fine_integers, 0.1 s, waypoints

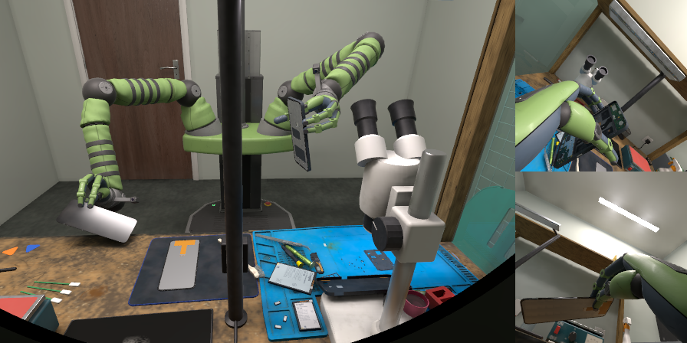R 787 -378 76, 99 13 0, 0 -2 100, 0, tips 14 33 146, 25 43 143, 7 49 145. L 809 115 290, 52 -82 -23, -85 -52 -7, 79, tips 14 4 146, 23 -89 144, 6 -89 145. Camera 1431 -2 440, -92 6 -39, 6 100 1
78667,-37785,7590,11575,13013,13171,0,1363,3330,14612,2549,4266,14265,707,4947,14460,80872,11467,28999,18049,-10859,14841,7865,1430,444,14599,2305,-8900,14446,552,-8942,14530

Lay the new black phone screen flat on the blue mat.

78780,-35747,7821,11448,13109,13077,0,1999,5866,14290,1891,2899,13496,583,3890,13903,80876,11478,29015,18050,-10863,14842,6443,1509,-1132,14878,2194,-7202,14209,627,-8175,14434
